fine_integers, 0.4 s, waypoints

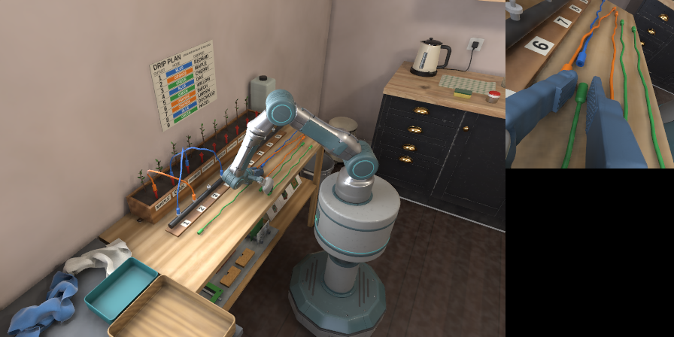R 467 -81 19, -27 -86 -44, -96 24 11, 18. Base. Camera 170 1177 1001, 21 -78 -60, -97 -25 -1
46708,-8124,1899,13537,-16153,7066,1822,0,0,0

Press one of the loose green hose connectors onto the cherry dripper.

46698,-8107,1701,13555,-16153,7034,223,1,-3,0
